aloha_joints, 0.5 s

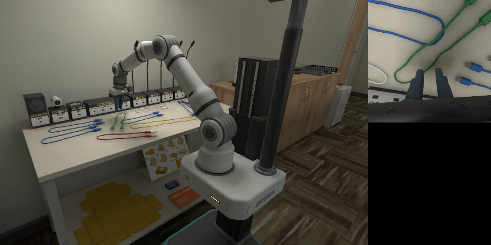R joints 81 41 77 2 53 -11, 177 -662 879, 6 -16 -99, 95 33 0, 20. Torso joints 385. Base. Camera 662 507 1301, -60 -70 -38, -77 63 3
[1.406, 0.708, 1.337, 0.040, 0.931, -0.187, 0.18, 0.385, 0.000, 0.000, 0.000]

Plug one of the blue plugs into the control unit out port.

[1.537, 0.982, 0.841, 0.150, 1.213, -0.996, 0.18, 0.385, 0.000, 0.000, 0.000]
